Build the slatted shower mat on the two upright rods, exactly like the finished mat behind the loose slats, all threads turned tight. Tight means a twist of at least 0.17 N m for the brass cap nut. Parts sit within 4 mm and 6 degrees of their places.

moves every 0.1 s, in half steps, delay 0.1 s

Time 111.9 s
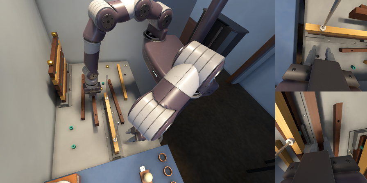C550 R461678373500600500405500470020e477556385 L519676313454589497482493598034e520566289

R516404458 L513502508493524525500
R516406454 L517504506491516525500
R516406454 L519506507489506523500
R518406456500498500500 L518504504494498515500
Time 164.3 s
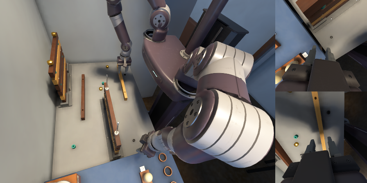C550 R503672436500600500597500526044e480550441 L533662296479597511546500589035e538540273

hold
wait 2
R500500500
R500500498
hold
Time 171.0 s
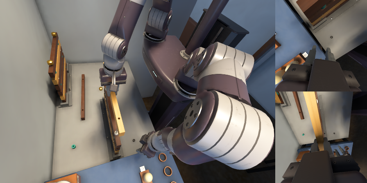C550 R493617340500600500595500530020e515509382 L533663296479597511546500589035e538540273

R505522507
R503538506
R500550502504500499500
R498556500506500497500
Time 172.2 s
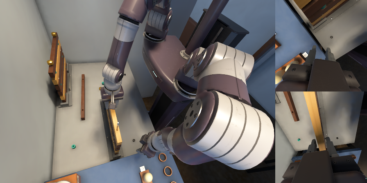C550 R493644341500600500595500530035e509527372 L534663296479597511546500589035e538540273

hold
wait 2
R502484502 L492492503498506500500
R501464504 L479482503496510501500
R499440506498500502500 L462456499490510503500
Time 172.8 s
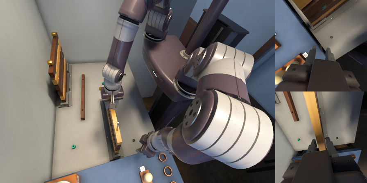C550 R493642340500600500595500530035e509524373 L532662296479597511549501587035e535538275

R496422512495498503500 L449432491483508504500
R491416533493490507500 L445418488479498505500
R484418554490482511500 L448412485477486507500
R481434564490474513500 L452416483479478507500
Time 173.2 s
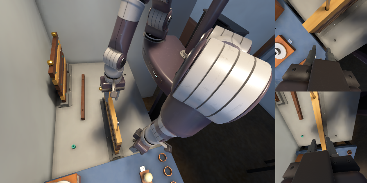C550 R492628344497600496594504533035e512513381 L522649294477597501551512585035e529525286

R481454564492470513500e506472533 L456422484481472509500e503430581
R480468560494468515500e506460547 L456428484482470512500e508440576
R480474558494466515500e505472549 L454434484484470514500e509452568
R482482558496466516500e506478545 L447440487486472516500e510462562
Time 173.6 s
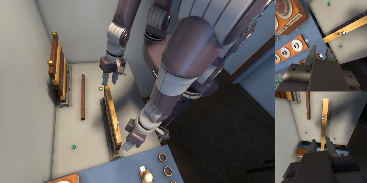C550 R487617357489599487584516552035e514501394 L512631291472594481532528591035e529508303

R481488562498468518500e504482541 L441444488487472518500e505472553
R479494566500468518500e499488538 L432454493491472521500e492484541
R478502572502468518500 L424470496493472521500e477498533
R476514575504468517500e489506537 L417490499497470520500
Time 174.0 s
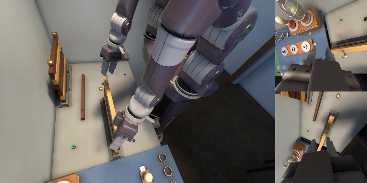C550 R483614370481596480565528571035e515497404 L498620288465587466507539592035e529502315

R476526575508468515500 L415508504501470520500
R474538573510468515500 L420528509502468518500
R478550572510468514500 L430542513504468515500
R481560566511466512500 L437550518506468513500
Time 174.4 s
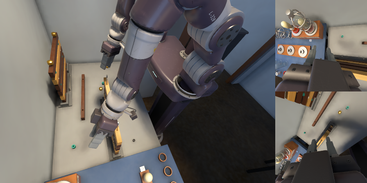C550 R478620386474594478542531585035e511500411 L480621289463582457479538590035e518508321

R484568558508466513500 L447558519506466513500
R484574554508468515500 L457564520504466513500
R487576551508468515500 L464568523505468511500
R488576547508468517500 L473572523505466511500
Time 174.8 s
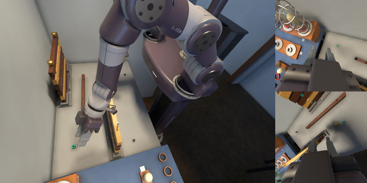C550 R474635399472593476515529595035e498513415 L467634292467581451453531583035e504521326

R488576543507470521500 L477572519504466513500
R489576539509474523500 L480568515504468513500
R489574537511476526500 L482568512504468515500
R489570535510478528500 L478572511504468517500
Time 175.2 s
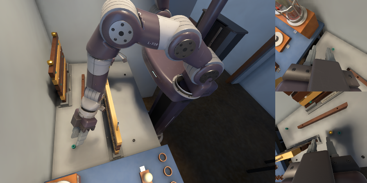C550 R470654409463589474486523596035e486537425 L459652297474580446428521566035e494542332

R489570535512480530500 L474578511504470517500
R487578539514484530500 L468588510504474519500
R486584541514490530500 L465592507502480518500
R491580539511496524500 L465584507502490518500
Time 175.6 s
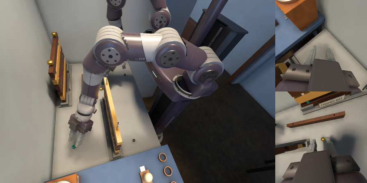C550 R466671417448581474468509594035e485560434 L452670300477578442413510548035e490564336

R495570534508502517500 L469572504500498516500
R497550524507506511500 L478550501501500510500
R500530516503506506500 L488528500501502506500
R501514506 L496512499
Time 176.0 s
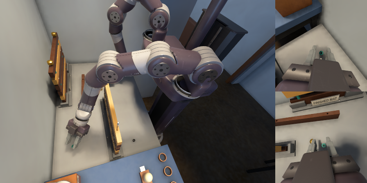C550 R464684423439576479468501595035e486573438 L446683301472576441411502545035e491577337

L500504498500502502500
hold
L502498498
hold
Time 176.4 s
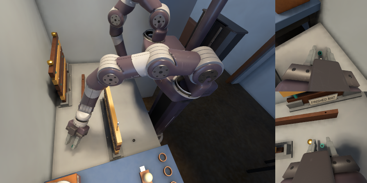C550 R464686424437575480469500595035e487575438 L445685301470576442411500546035e492579337

hold
L502498498
L503498496
hold
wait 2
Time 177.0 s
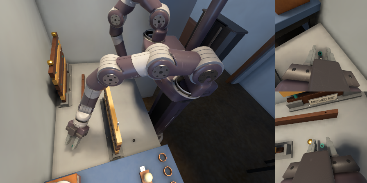C550 R464686424437575480469500595035e487575438 L445685300470576442411500546035e492579337

R502518498 L502518500
R505538497 L500536502
R506542499 L500542502
R504538501 L500538500
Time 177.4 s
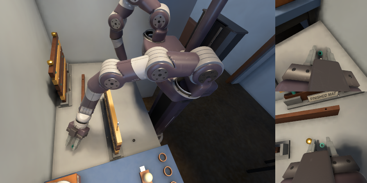C550 R464692423437575480469500595035e487580438 L445691301471576441411501546035e493584337

R504528499 L502526500
R504516499 L502514500
L502506500
hold
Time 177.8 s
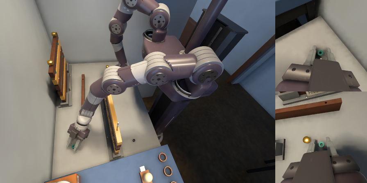C550 R465697423437575480469500595035e488586438 L444696301470575441411500546035e495592337

hold
R502498500500500500479 L502498500500500500479
hold
hold
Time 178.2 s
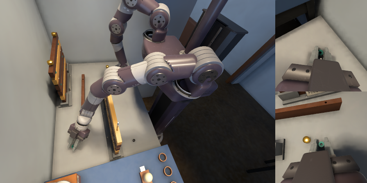C550 R465697424437575480469500595017e488586438 L445696301470575441411501546018e495592337

L502498498
hold
R502498498500500500495 L502498498500500500494
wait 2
R502484500 L502484500
R502466500 L502468500
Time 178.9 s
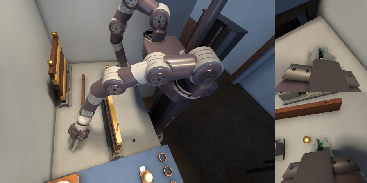C550 R465697423438575480469500595017e488585438 L445696301471576441411501546018e495591337

R500448498 L502454500
R501436494500496500500 L504442499
R502422484502488498500 L514432498501500496500
R506414473503478496500 L527428498501498490500
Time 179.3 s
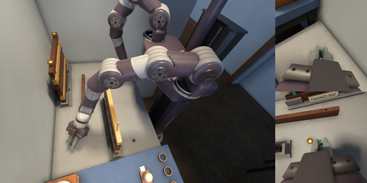C550 R465685423439576479467500594017e486571437 L445685301470576442411501546018e491577337

R507418467502470498500 L537418497500496488500
R507424467502464502500 L543410496499496490500
R507428467501462504500 L547406494497492492500
R509430467501462504500 L547406492495488495500
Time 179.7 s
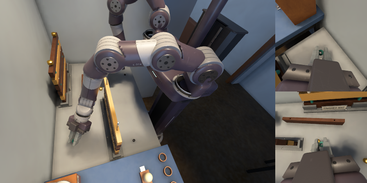C550 R466667416445577467446498584017e486553437 L453667301477578442411507545018e491555337

R509428463501462504500 L545404492494488499500
R509424461499462504500 L545404492495484503500
R512422457497460504500 L544406490495480505500
R512418453495460503500 L544406490497480508500
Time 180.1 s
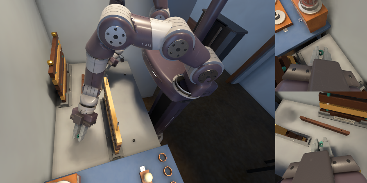C550 R468651408455576454425496566017e489536436 L463646299482576437407507535018e496535338

R518414446494462501500 L553412495499478508500
R523412438492462499500 L565418499499476508500
R528416431495462495500 L574426504499476508500
R530420425497462492500 L583434511501476506500
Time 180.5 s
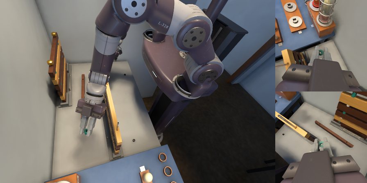C550 R472633396469574440410497543017e494519430 L475627299487574434402500520018e506517339

R533426420499462492500 L587442514503476506500
R535434418501462494500 L587448516503478505500
R535446422500466498500 L579458515502486500500
R529458433500470502500 L567470513501494496500
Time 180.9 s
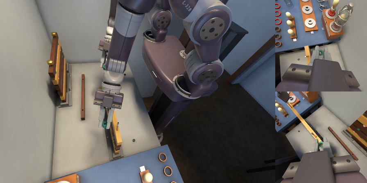C550 R478619381488576436402502520017e499508422 L491616302493575434400495506018e515507341

R521476452497480504500 L547488508499498492500
R512492471498488502500 L527502506499500492500
L512504504
hold
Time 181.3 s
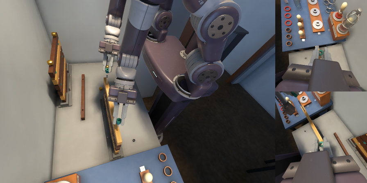C550 R483614370497576435400500505017e503504416 L502613304497575434400500504018e520503342

R502500500 L502498500
R504498499
hold
R502500500 L502500502
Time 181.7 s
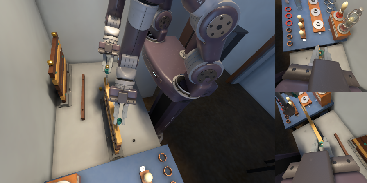C550 R483614370498575434400500504017e503504416 L502613304498575434400500504018e520503342

R500510502 L499506508
R500516502 L496510512
R500516502 L497510508
R502512500 L502510502
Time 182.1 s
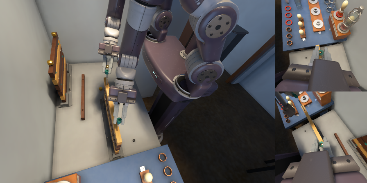C550 R482616370498575434400500504017e500507415 L501615306498575434400500503018e518505344

R504510501 L502510500
R504512501 L502510500
R502526500 L502510500
R502542500 L502514500
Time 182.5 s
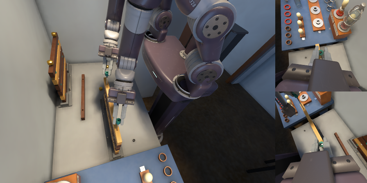C550 R482620370498575434400500504017e498510414 L501617306498575434400500503018e516507344

R500562500 L502526500
R502574500 L502540500
R502554502 L502562500
R502526502500500502517 L504574503
